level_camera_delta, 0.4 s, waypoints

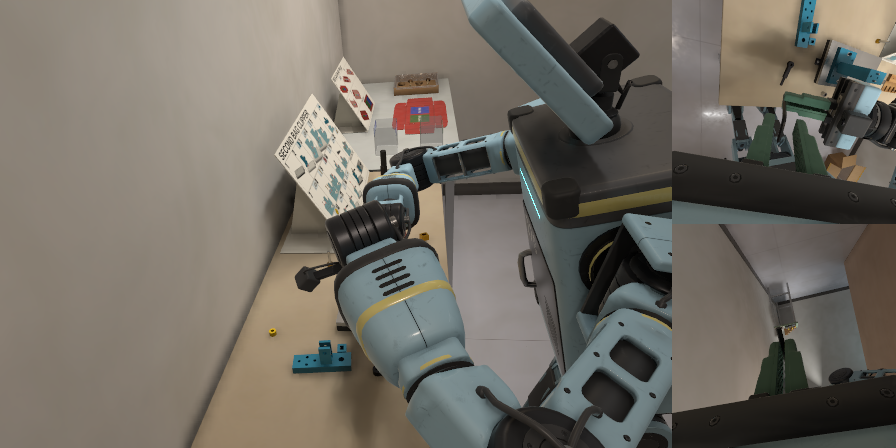R 16 583 627, -13 42 -90, 99 0 -15, 5. L 9 506 580, 6 91 42, 13 -42 90, 22. Base. Camera 851, -6 52 86, 99 11 0

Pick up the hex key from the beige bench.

R500500500500500500495 L502532515499500503500 B500500500
